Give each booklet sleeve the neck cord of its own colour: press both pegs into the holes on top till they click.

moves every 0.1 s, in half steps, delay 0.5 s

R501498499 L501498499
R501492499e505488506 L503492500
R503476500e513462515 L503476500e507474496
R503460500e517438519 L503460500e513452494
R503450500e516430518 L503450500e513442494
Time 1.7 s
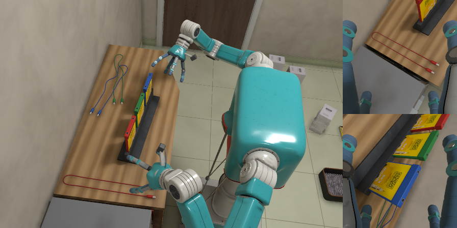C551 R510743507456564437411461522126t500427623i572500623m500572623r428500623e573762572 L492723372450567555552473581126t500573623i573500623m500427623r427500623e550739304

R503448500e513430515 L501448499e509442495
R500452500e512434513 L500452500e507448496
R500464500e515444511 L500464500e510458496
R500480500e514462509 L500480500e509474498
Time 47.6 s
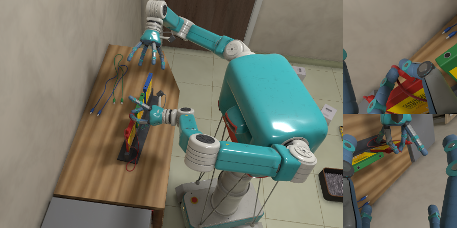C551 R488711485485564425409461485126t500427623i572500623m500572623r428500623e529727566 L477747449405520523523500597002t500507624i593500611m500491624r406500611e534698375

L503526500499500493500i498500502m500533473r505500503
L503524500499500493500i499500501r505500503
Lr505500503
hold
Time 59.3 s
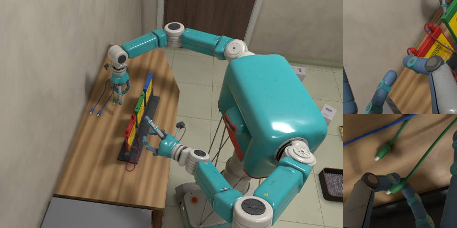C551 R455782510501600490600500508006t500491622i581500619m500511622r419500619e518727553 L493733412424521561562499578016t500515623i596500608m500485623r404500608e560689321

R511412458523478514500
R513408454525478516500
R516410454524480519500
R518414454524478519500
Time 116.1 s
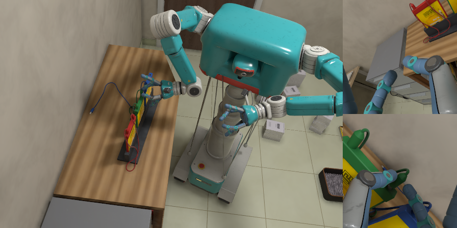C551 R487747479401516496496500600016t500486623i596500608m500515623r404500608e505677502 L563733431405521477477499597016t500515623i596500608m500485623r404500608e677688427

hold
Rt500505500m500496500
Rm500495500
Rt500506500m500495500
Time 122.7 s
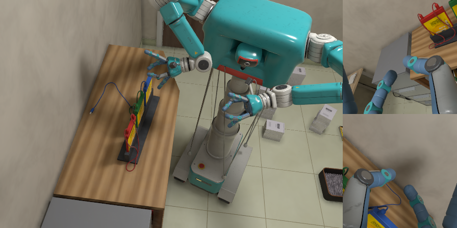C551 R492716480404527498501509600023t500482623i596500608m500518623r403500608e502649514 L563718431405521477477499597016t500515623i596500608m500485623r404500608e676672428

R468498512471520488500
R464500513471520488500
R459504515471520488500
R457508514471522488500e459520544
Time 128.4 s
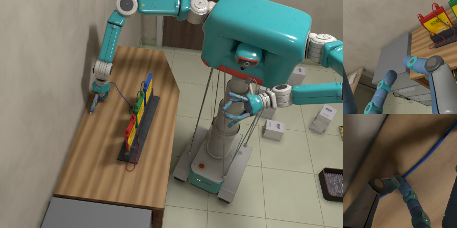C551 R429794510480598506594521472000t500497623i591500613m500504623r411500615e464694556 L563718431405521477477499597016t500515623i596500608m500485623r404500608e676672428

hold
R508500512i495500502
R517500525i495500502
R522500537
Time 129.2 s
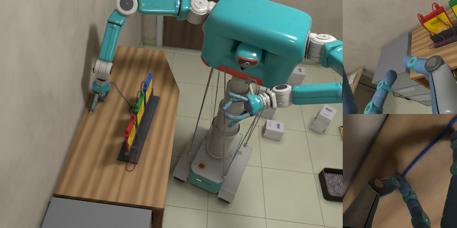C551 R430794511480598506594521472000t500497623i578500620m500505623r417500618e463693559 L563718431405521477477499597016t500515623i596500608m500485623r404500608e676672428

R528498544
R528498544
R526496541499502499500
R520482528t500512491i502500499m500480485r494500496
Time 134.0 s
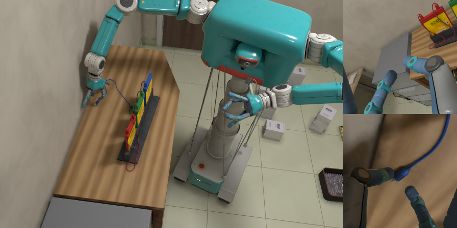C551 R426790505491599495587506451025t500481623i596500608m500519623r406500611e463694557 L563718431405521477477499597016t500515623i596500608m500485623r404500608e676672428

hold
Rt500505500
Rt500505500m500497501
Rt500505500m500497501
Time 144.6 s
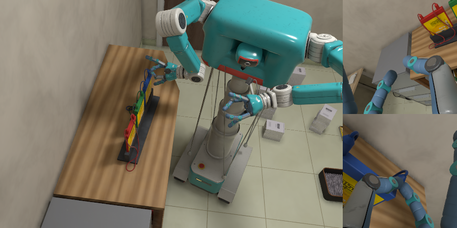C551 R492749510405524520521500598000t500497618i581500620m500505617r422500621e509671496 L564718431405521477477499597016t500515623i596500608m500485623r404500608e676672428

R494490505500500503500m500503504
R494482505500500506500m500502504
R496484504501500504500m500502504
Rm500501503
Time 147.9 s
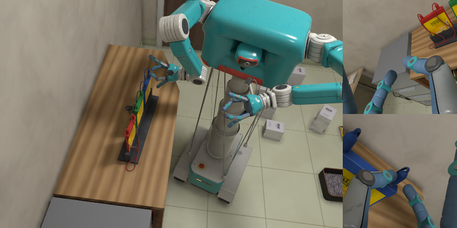C551 R494748510404517520521500598016t500485623i590500614m500515623r405500609e513674493 L563718431405521477477499597016t500515623i596500608m500485623r404500608e676672428

R486498505500500500500
R490498504
hold
hold
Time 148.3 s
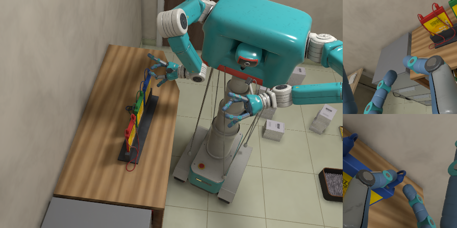C551 R492745510405521521522500598016t500485623i590500614m500515623r405500609e511670496 L563718431405521477477499597016t500515623i596500608m500485623r404500608e676672428

Rt500501500i507500494m500499500r499500499
Rt500505500m500496500
hold
Rt500505500m500495500
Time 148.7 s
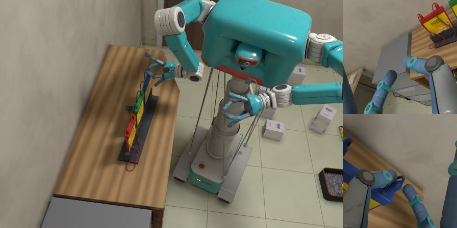C551 R490746511404521521521500598016t500485623i590500614m500515623r405500609e509669497 L563718431405521477477499597016t500515623i596500608m500485623r404500608e676672428

Rt500505500m500495500
Rt500501499m500498499
Rt500507495i500500499m500489493r500500499
Rt500512492i497500502m500483489r503500503
Rt500513492i495500504m500482488r505500504
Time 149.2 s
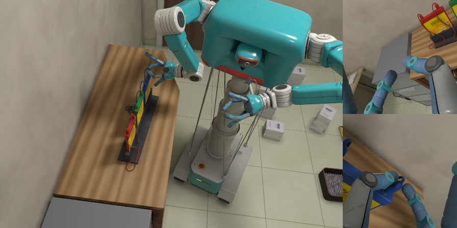C551 R490745511404521521521500598009t500489623i594500610m500512623r405500610e509669497 L563718431405521477477499597016t500515623i596500608m500485623r404500608e676672428

Rt500513492i495500504m500482488r506500504
R503500500t500513492i497500502m500481488r505500504
R503502500499500499500t500515490i498500501m500478485r506500504
R503508500499500496500t500517488i498500501m500475482r506500504
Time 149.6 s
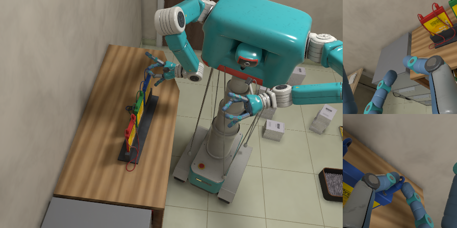C551 R490745511404521521521500598004t500492622i592500612m500509622r407500612e509669497 L563718431405521477477499597016t500515623i596500608m500485623r404500608e676672428

R501514501t500519486i496500502m500473479r504500502
R501522501499500493500t500520486i495500503m500472478r503500502
R500526500498500491500i495500503r503500502
R499524501i495500502r503500502
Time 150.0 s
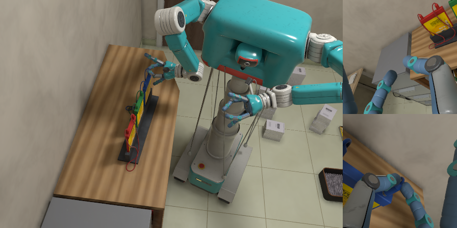C551 R491745511404521521521500598003t500492622i586500617m500509622r412500616e509669497 L563718431405521477477499597016t500515623i596500608m500485623r404500608e676672428

R500524503499500493500i497500501r501500500
Ri497500501
Ri497500501r500500499
Rr503500501
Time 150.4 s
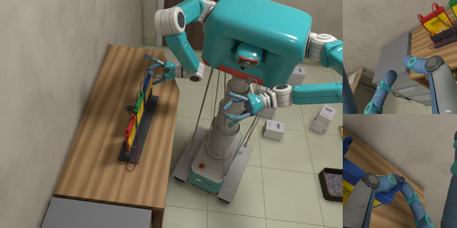C551 R491747510405523521521500598003t500493622i582500619m500509622r418500619e508670497 L564718431405521477477499597016t500515623i596500608m500485623r404500608e676672428

R499514501499500496500r504500502
R499502501500500500500
R499500501
R500500503
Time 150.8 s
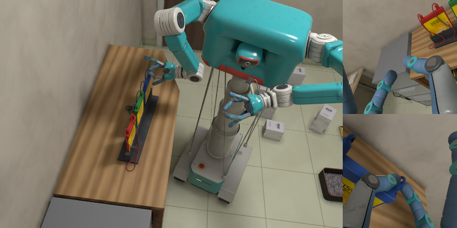C551 R491747510405523520521500598003t500492622i576500621m500509622r420500620e508670497 L564718431405521477477499597016t500515623i596500608m500485623r404500608e676672428

hold
hold
hold
Rr501500500
R501500501t500517488i503500499m500475481r498500499
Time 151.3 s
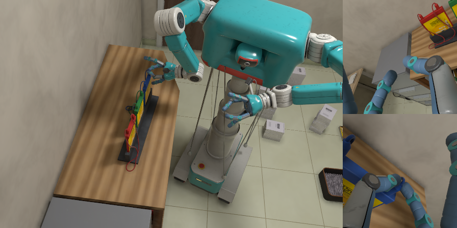C551 R491747510405522521521500598002t500493622i575500622m500509622r424500622e509670497 L563718431405521477477499597016t500515623i596500608m500485623r404500608e676672428

R501498501t500507495i509500496m500487492r490500494
Rt500496501i515500491m500502500r485500491
R503496500t500493501i514500491m500506501r485500491
R523488496t500493502i511500492m500507502r488500492
R545476490t500493501i508500494m500508502r493500494
R559464488t500494500m500507501
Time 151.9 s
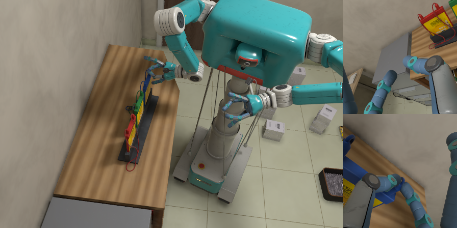C551 R491747510405523520521500598003t500493622i579500620m500509622r421500620e509670497 L563718431405521477477499597016t500515623i596500608m500485623r404500608e676672428

R565456486m500504500r498500498e560464492
R569450484r498500498e575450498
R570446486r498500498e579446505
R563450487r498500498e574450512
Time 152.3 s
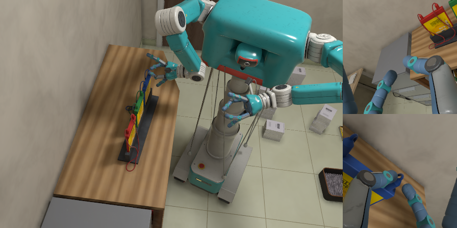C551 R497744509405523520521500598019t500484623i595500610m500516623r405500610e512668496 L563718431405521477477499597016t500515623i596500608m500485623r404500608e676672428

R550460490e553464512
R529478496r498500498
R509492498
R500498500
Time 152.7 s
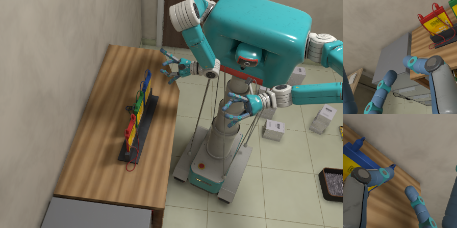C551 R512733506405523520521500598025t500481623i596500608m500519623r407500611e526658496 L563718431405521477477499597016t500515623i596500608m500485623r404500608e676672428

Rr498500498
hold
Rr498500498
hold
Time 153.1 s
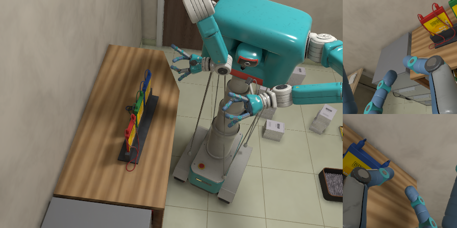C551 R518729505405523521521500598025t500481623i596500608m500519623r408500612e533653498 L563718431405521477477499597016t500515623i596500608m500485623r404500608e676672428

hold
hold
Rr496500497
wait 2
Rr497500497
Rr497500497
Rr497500497
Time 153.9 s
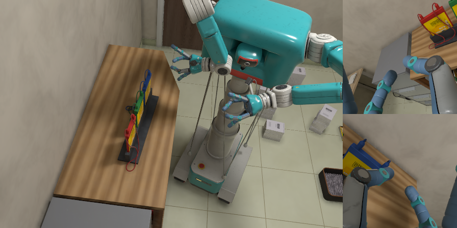C551 R518729505405523521521500598025t500481623i596500608m500519623r409500613e533653498 L563718431405521477477499597016t500515623i596500608m500485623r404500608e676672428

hold
hold
hold
hold
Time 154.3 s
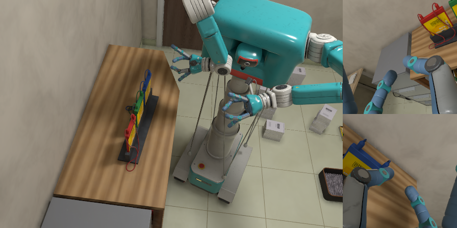C551 R518729505405523521521500598025t500481623i596500608m500519623r407500611e533653498 L563718431405521477477499597016t500515623i596500608m500485623r404500608e676672428

hold
hold
hold
hold
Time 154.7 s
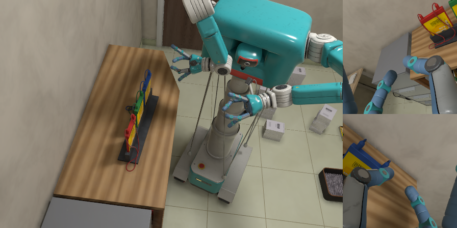C551 R518729505405523521521500598025t500481623i596500608m500519623r407500611e533653498 L563718431405521477477499597016t500515623i596500608m500485623r404500608e676672428

done
